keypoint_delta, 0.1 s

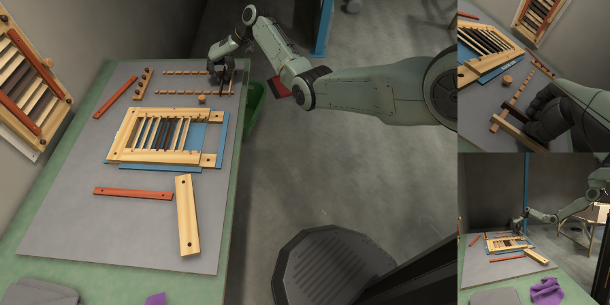R -94 696 868, -5 100 0, -99 -5 12, 13, tips 19 40 149, 31 72 150, 9 72 150, -13 49 79. Base. Camera 746, -8 81 58, 100 10 0

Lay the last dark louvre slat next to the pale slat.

R499507499501500501501500501t500500500i500500500m500500500r500500500 B500500500
